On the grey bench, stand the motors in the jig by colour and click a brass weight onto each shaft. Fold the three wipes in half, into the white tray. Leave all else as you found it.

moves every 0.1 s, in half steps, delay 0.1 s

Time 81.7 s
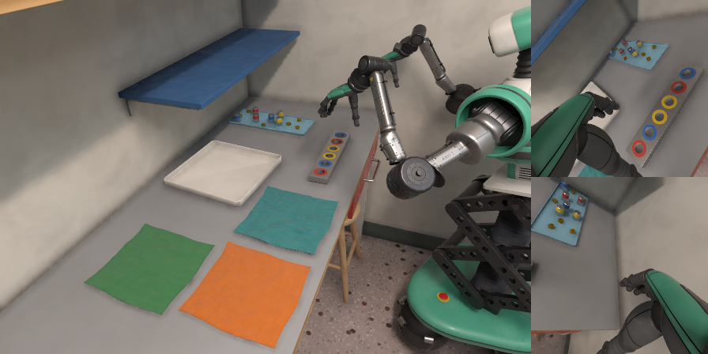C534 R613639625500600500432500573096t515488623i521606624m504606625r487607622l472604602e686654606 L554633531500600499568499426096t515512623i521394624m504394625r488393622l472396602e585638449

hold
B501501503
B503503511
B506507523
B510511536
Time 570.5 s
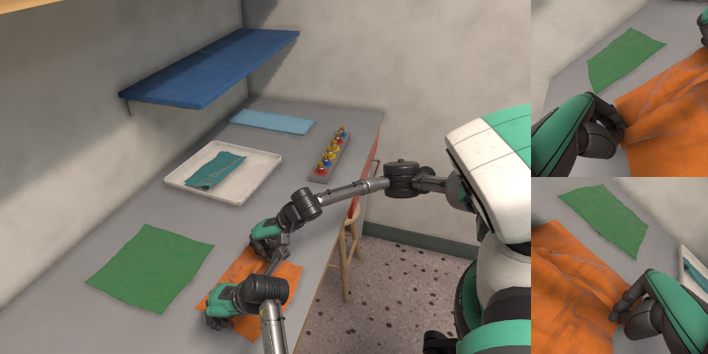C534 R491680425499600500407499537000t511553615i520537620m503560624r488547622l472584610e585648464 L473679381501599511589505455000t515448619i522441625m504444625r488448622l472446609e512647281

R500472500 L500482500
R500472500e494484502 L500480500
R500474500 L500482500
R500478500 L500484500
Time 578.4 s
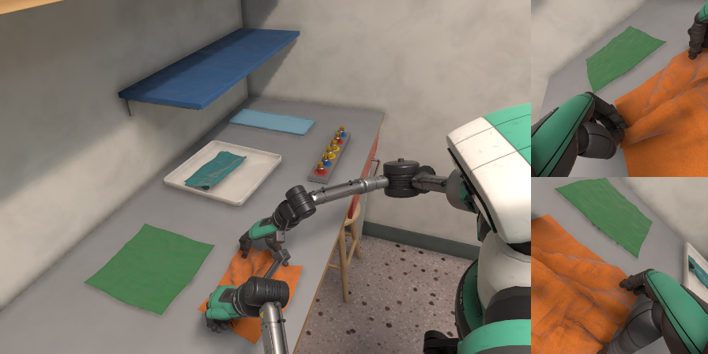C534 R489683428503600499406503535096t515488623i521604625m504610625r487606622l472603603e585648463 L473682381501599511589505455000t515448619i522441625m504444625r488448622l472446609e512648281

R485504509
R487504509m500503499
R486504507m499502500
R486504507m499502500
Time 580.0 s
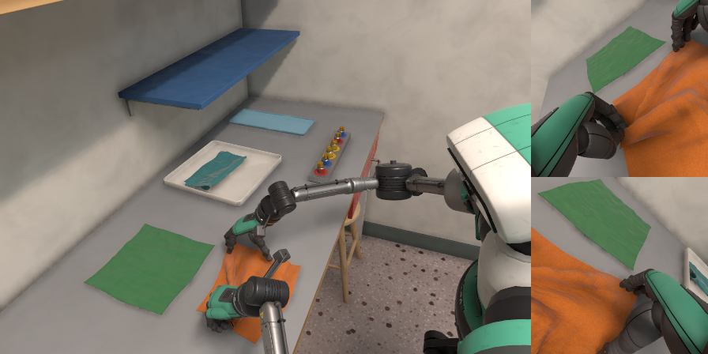C534 R478683433503600499406504535096t515488623i521604625m504605625r487606622l472603603e578647459 L473681381500599511589505455000t515448619i522441625m504444625r488448622l472446609e512648281

R487504509
R490498507
R496492504m498507499
R500486502500500500500
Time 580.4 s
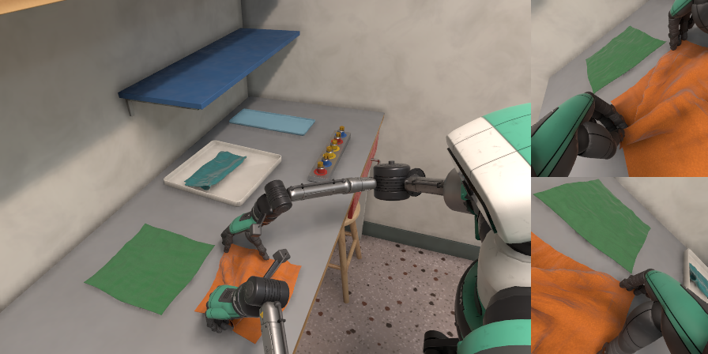C534 R477683434504600499406504535096t515488623i521604625m504611625r487606622l472603603e577646459 L473682381501599511589504455000t515448619i522441625m504444625r488448622l472446609e512648281

R506480498500500502500m500497500
R516478493m501495501
R527480486500500502500
R543488481502500504500e527498520
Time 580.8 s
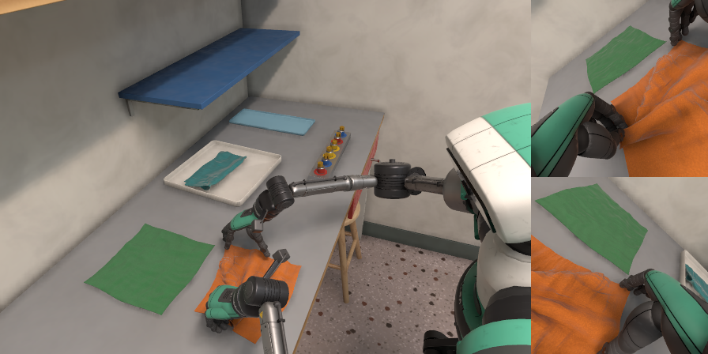C534 R479679432503600499406503535096t515488623i521604625m504607625r487606622l472604603e579646460 L473682381501599511589505455000t515448619i522441625m504444625r488448622l472446609e512647281

R553496477e536500524
R555500476502500502500
R551504477500500502500
R541508481
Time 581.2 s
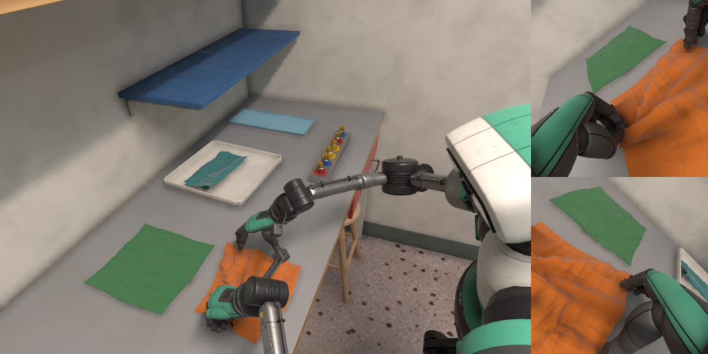C534 R490679428500600500406500535096t515488623i521604625m504606626r487606622l472604603e586646465 L473682381501599511589505455000t515448619i522441625m504444625r488448622l472446609e512648281

R529508486500500500500
R516506493
hold
hold
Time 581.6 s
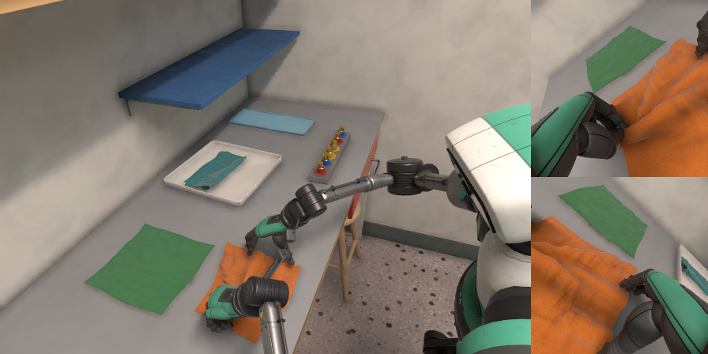C534 R494680427499600500406499535096t515488623i521604625m504606626r487606622l472604603e588647465 L473682381501599511589504455000t515448619i522441625m504444625r488448622l472446609e512648281

hold
R496498498t500502501i500499500m500497500r500498500l500499501
R494496496500502500500t500505502i500498501l500497502
R494498494i500498500m500496499r500496500
R493502492t500505501i501500500m500499500r500495500l500497502
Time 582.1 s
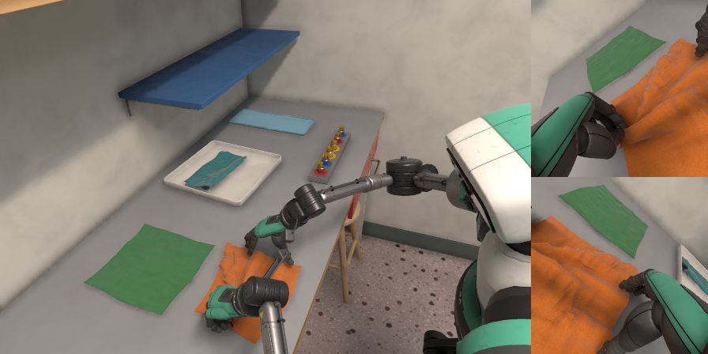C534 R493679426500600500407500536096t515491624i521601626m504604625r487604622l472602604e587647465 L473682381501599511589505455000t515448619i522441625m504444625r488448622l472446609e512648281

R494506494t500524503i500488502m500492500
R496508496500502502500t500503501i500498501m500498501
R498510498t500519501i499490501m500493500
R500512498t500489498i500505498m500501500
